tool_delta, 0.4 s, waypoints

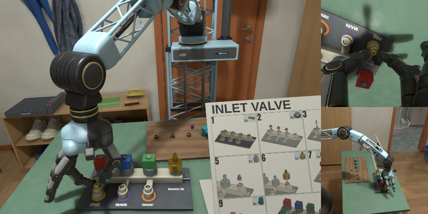R -192 386 422, -6 100 -2, -95 -7 -29, 16, tips 0 -22 175, 30 102 173, 0 17 177, -30 103 173. Base. Camera 458, -2 42 91, 100 6 0

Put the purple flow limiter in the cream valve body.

R472458437500500506504t500499501i500522485m500503501r500520486 B500500500
